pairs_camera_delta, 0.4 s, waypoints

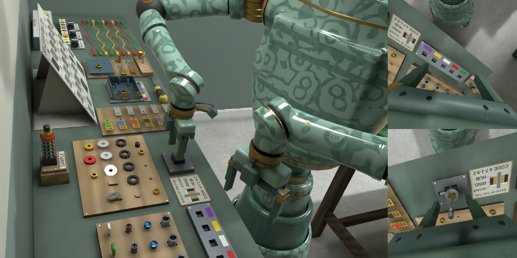R -52 56 1038, -16 81 57, 35 58 -73, 62. L 120 157 772, -15 81 56, 68 50 -53, 110. Base. Camera 688, 15 -81 -56

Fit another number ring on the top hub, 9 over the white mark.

R: position x=-72 y=-14 z=-16 rotation rx=+2.9 ry=-14.3 rz=-10.6 grip=-15 | L: position x=+0 y=+0 z=+0 | base forward=+0 left=+0 turn_left=+0.0
